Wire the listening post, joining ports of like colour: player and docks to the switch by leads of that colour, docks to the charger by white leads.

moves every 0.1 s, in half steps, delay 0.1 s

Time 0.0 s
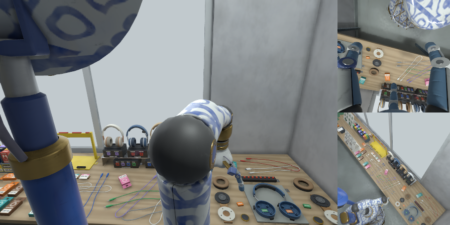C519 R535608376500600500405500532142t500418647i571541647m429541647e502529304

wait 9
R500498500
R500494500t500506500i495497500m505497500
R500490500t500512500i490494500m510494500
R500492500t500511500i490494500m510494500
Rt500509499i491495499m509495499
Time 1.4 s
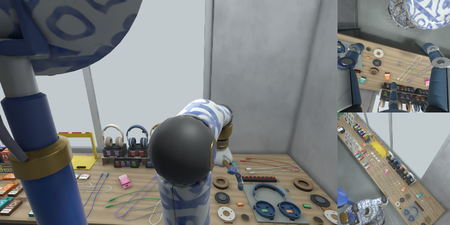C519 R535607376500600500405500532135t500424647i565538647m435538647e502529304

Rt500506500i491495500m509495500
Rt500505500i490495500m510495500
Rt500506500i490494500m510494500
Rt500507500i490494500m510494500 B502506504
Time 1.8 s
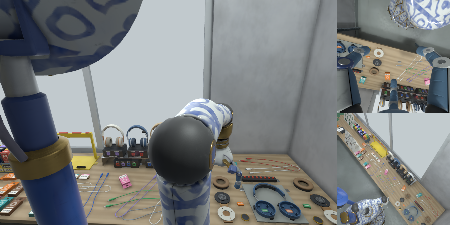C519 R535606376500600500405500532110t500435647i554531647m446531647e502529304

Rt500508500i490494500m510494500 B506517510
Rt500508500i490494499m510494499 B511529517
Rt500508500i490494495m510494495 B514540524
Rt500508500i490494491m510494491 B517550530
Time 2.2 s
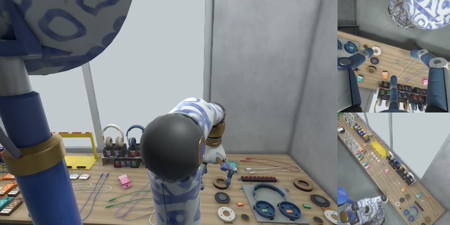C519 R528606381500600501404500529085t500444647i542524647m458524647e497529308

Rt500509500i489494487m511494487 B519557534
Rt500510496i490494490m510494490 B521562537
Rt500512492i490495495m510495495 B521563538
Rt500512489i491495499m509495499 B521562538
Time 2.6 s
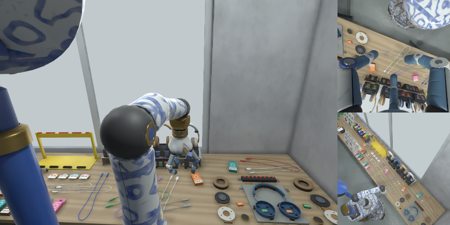C519 R496606399500600500402500519053t500457645i526515633m474515633e470529325

Rt500512490i491495500m509495500 B520560536
Rt500510493i495497499m505497499 B518553532
Rt500507497i496497500m504497500 B516545527
Rt500506499i498499500m502499500 B512535521
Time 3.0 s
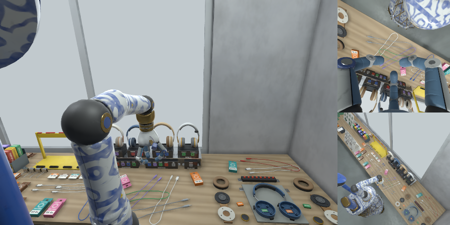C519 R468606412501600500400500510031t500470634i518511633m482511633e452529334

Rt500505500 B508524515
Rt500504500 B504512507
Rt500502499i498499499m502499499
Rt500506497i492495495m508495495
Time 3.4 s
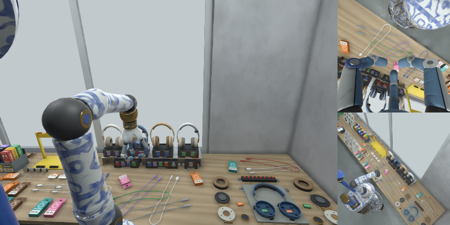C519 R453606417501600500400501505024t500477633i516510633m484510633e441529339

Rt500504500i500499500m500499500
Rt500505499i495497497m505497497
Rt500500501i504502502m496502502
Rt500500501
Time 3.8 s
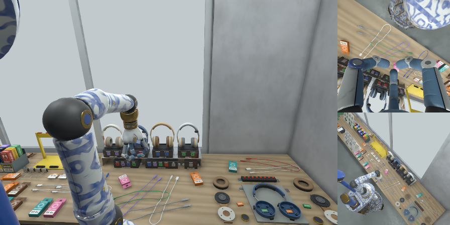C519 R454606417500600500400500505015t500482632i513507631m487507631e441529339

hold
hold
R500502500
R500508500e500508500
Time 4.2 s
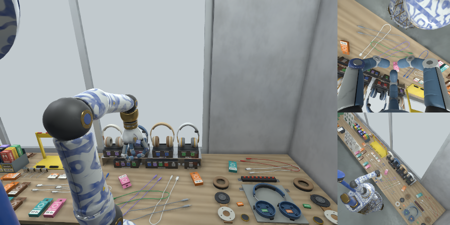C519 R454606417500600500400500505020t500482632i515509632m485509632e441529339

R500518500e500520500
R500528500e500532500
R500540500e500540500
R500548500e500544500
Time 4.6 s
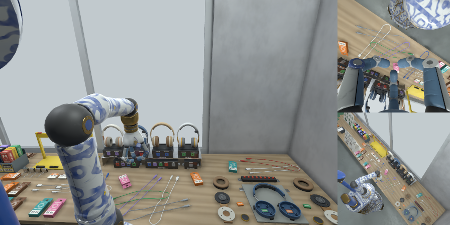C519 R454611417500600500400500505020t500482633i516509632m484509632e441533339

R500554500e500544502
R500548500e500542502
R500542500e500542500
R500542500e500544500
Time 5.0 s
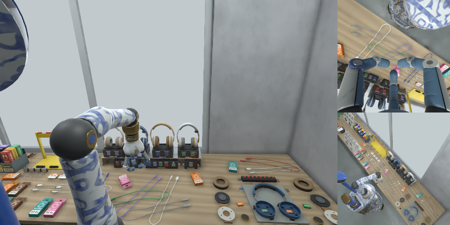C519 R454622417500600500400500505020t500482633i516509632m484509632e442541339

R500544500e500544500
R500544500e500542500
R500542500e500542500
R500542500e500542500
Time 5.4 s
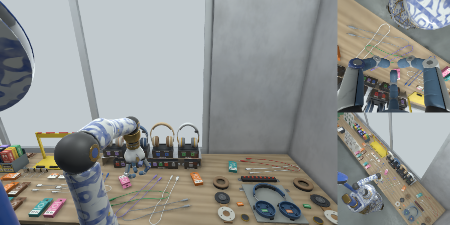C519 R454631417500600500400500505020t500482633i516509632m484509632e442550339

R500540500e500542500
R500540500e500542500
R500542500e500542500
R500540500e500542500
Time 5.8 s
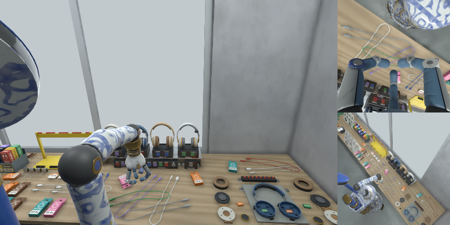C519 R454640417500600500400500505020t500482633i516509632m484509632e442559339

R500540500e500542500
R500540500e500544500
R500542500e500544500
R500542500e500544500
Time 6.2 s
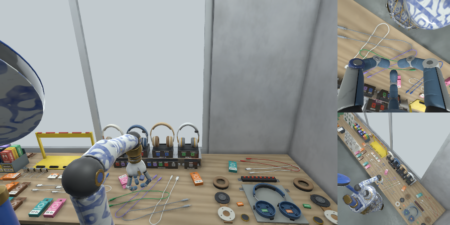C519 R454648417500600500400500505020t500482633i516509632m484509632e442568339

R500542500e500544500
R500536500e500544498
R502528500e500540498
R502516500e500524498
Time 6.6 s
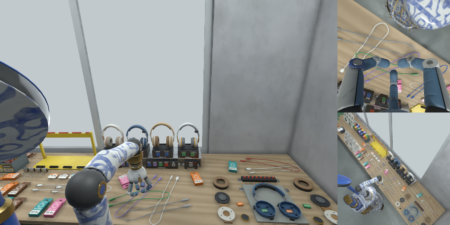C519 R454656417500600500400500505020t500482633i516509632m484509632e442577339

hold
hold
R501484510498510500500
R502472522496522502500
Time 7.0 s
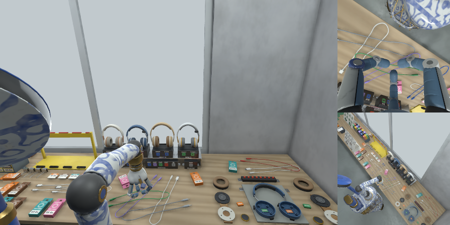C519 R454657417500600500400500506020t500482633i516509632m484509632e442580339

R503484538494540504500
R504504550495558506500
R505516556495566506500
R506516550495568508500
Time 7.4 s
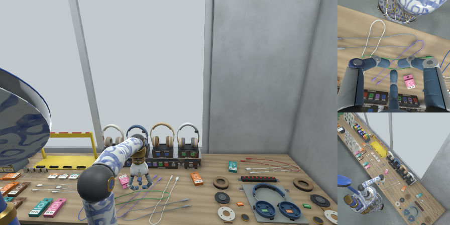C519 R455655426496600497407498538020t500482633i516509632m484509632e444580347

R506514544495568510500
R505512542497568510500
R503512540499568510500
R503512538501568510500
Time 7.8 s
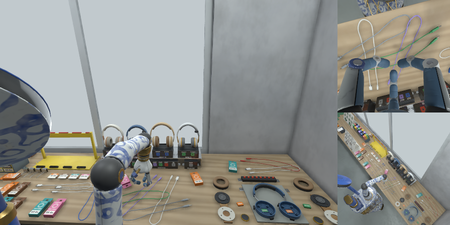C519 R455657435488599497436494577020t500482633i516509632m484509632e448581358

R505512538501568510500
R505510536503568510500
R503510534505566510500
R503510534505568510500
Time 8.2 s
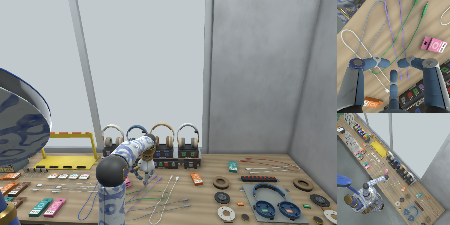C519 R456660443481598506481490598020t500482633i516509632m484509632e450582363

R503510534507566509500
R503510536509568507500
R503510534509568507500
R503512536509568507500
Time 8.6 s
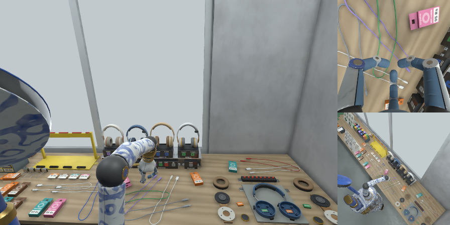C519 R457662451481596520530486595020t500482633i516509632m484509632e450582363

R501510536510566505500
R501512536512566503500
R501512538512568501500
R502514542512568501500
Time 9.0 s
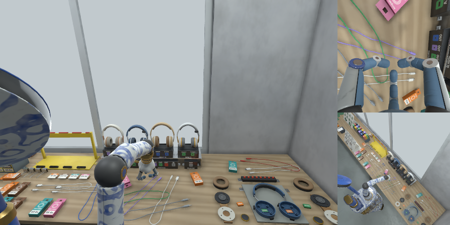C519 R457664459490594534570483569020t500482633i516509632m484509632e449582362

R500516546512568499500
R500518548512566499500
R501526554512562497500
R503532556510556495500
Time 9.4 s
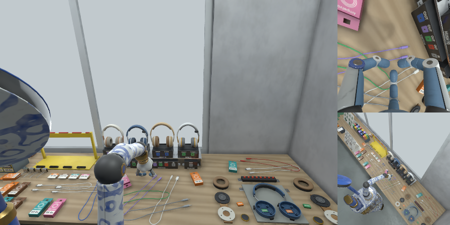C519 R458668469508591541594479527020t500482633i516509632m484509632e447583366

R504538546506534496500
R505536532
R505522516e508508519
hold
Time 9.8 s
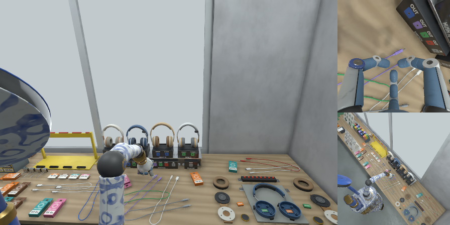C519 R459675477518589541597477507020t500482633i516509632m484509632e445587377

R502502498500500500500
R500500498
R502504502500502500500
R509518513500512500500
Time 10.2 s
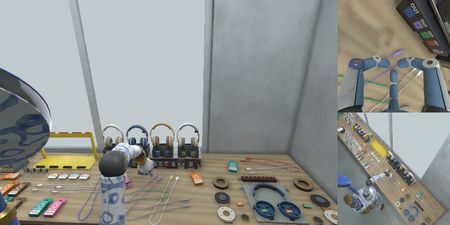C519 R460675477518589541597477506020t500482633i516509632m484509632e446587378

R514538523500522500500
R516552529500524500500
R516554527502522498500
R514548519502514498500
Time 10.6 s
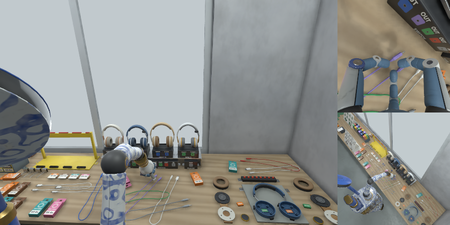C519 R463684482523589538597478493020t500482633i516509632m484509632e444591385

R507536509
R504520502
R500508500500500500500t500499501
Rm499500501
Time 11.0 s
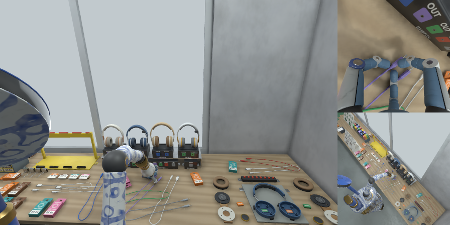C519 R464689484525589538597477488019t500483631i516509632m485509632e443594391

hold
Rt500501501i498499500m501499501
Rt500504501i496498500m503498501
hold
Rt500503501i496498501m503497501
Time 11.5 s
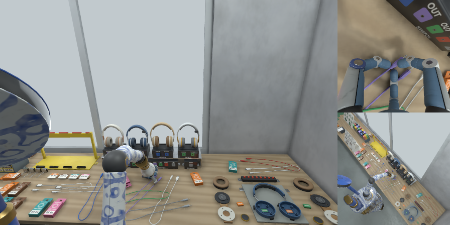C519 R464689484525589538597478488016t500485632i515508632m486509632e443594391

Rt500503501m504497500
Ri497498501
Rt500502500i497498502
Rt500500499i501500501
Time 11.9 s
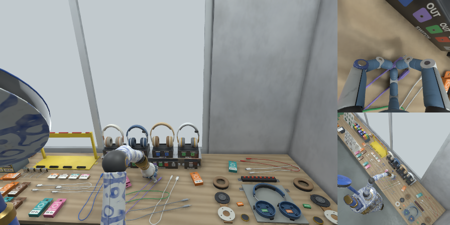C519 R464689484526589538597477488007t500489633i511506631m490506633e443594391

Rt500503498i498499500m504497497
Rt500505496i496498498m507495494
Rt500506496i493497497m509495493
R500498500t500506496i495497498
R500490500i497498500m508494493
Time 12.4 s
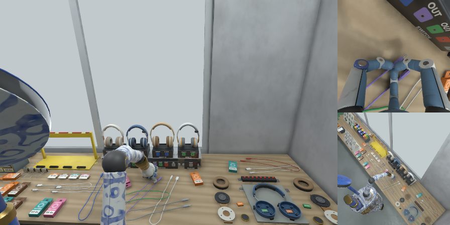C519 R464689484526589538597477488003t500490632i507504627m492506632e443594391

R500480500m506495495
R500476498t500504498i500500501m505495496
R500474500
R500472500i499500501
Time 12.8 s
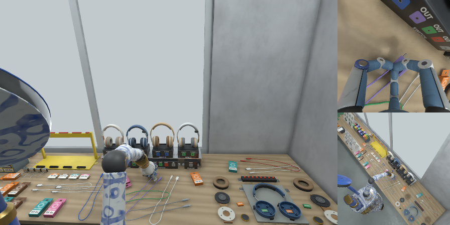C519 R464685484526589538597477488002t500491632i507504628m492506632e443593389

R500468500
R500468500m505495496
R500478500t500504498i500500501
Rt500503498i501501501m504496497
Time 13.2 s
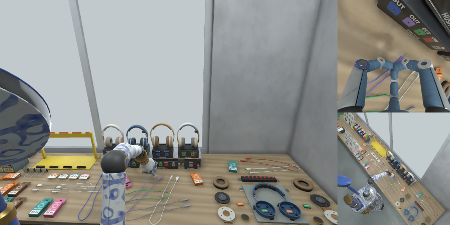C519 R464679484526589538597477488002t500491632i507504629m492506633e443592387

Rt500503499i501501502
Rt500502499i502501502m503497498
R500498502500498500500i501501502
R498494504502488500500t500504498i500500501m505496497
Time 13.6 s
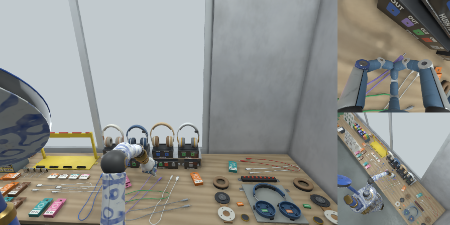C519 R464679484525589538597477489002t500491633i507504630m492506633e444591387

R495490508506476498500m505495496
R495498514508460497500i499499500
R496510520510448497500
R500520526512444497500t500505497m506495495
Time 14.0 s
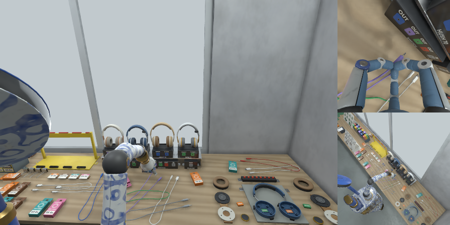C519 R463678486518587546597475508002t500491633i507504630m492506634e446591385

R503518532512450499500i498499499m506494495
R503514534508468499500m507494494
R503508530t500506496i497499498
R500504518t500505497i498499499m506494495
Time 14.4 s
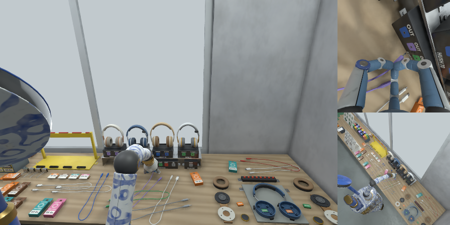C519 R463681493505583555590472534001t500491633i507504630m493507633e455592387

Rt500504497i499500500
R500500500m505494496
hold
R500500502
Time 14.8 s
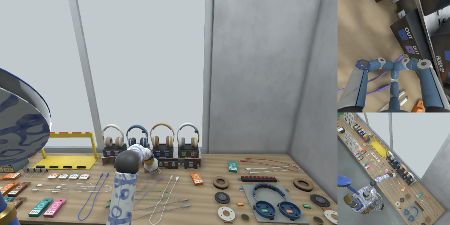C519 R463681495505583555590472534001t500491633i507504630m493507634e455593389

R499496510504500500500
R498492518508500499500
R499496516
R503502510
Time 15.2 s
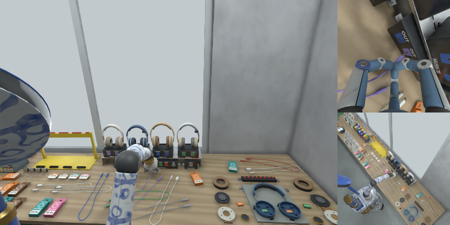C519 R462681497505581558590471533001t500491633i507504630m493507634e455594389

R504506506
R504506504
R502504506
R501500506
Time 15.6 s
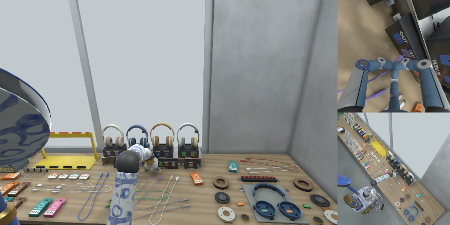C519 R463682499505581558590471533001t500491633i507504630m492506634e455595390

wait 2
Rt500505497i498499499m507494495
Rt500506496m507494494
Rt500508495i495497497m510493492
R500498504t500513490i489494491m516489485
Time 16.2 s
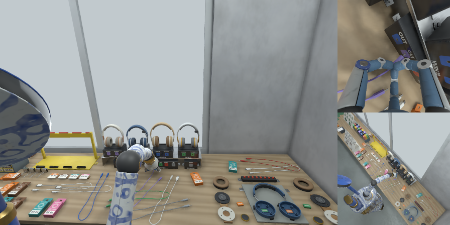C519 R463682499505581558590471533001t500491633i506504630m492506634e456595391

R499498506t500517486i484491485m521486478
R499498510t500517486m522485478
R501500512
R501500514
